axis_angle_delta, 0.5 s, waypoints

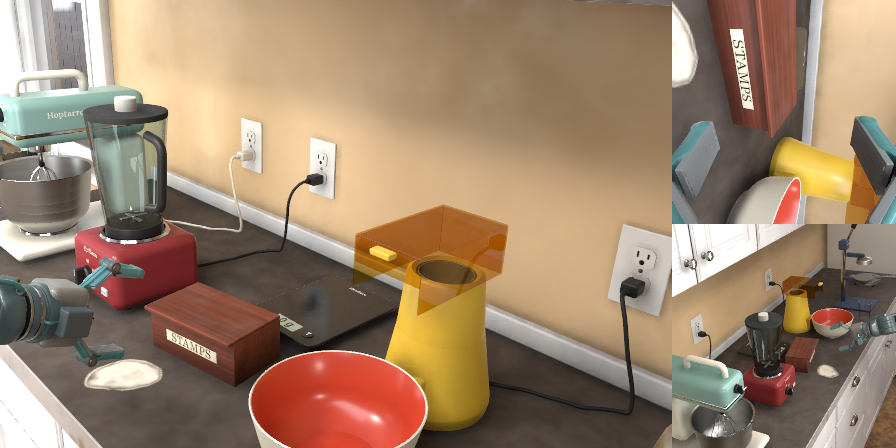R 690 430 135, 92 15 -37, 37 6 93, 96. Camera 340 -292 555, 67 66 -35, 71 -70 4

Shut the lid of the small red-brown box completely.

position: -1.6 -0.3 2.2; rotation: 0.46 -0.82 0.34 0.1
